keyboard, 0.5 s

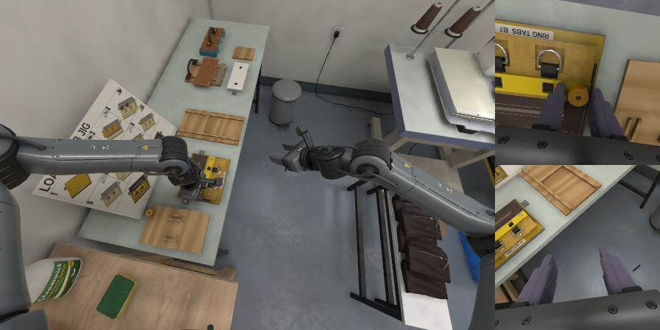R 112 570 304, -49 71 51, 72 0 69, 58. L -179 687 195, 0 100 0, -24 0 -97, 34. Base. Camera 1552, 0 91 41, 100 0 0

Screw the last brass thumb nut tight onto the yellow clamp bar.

L> a13 r39 s5 q12
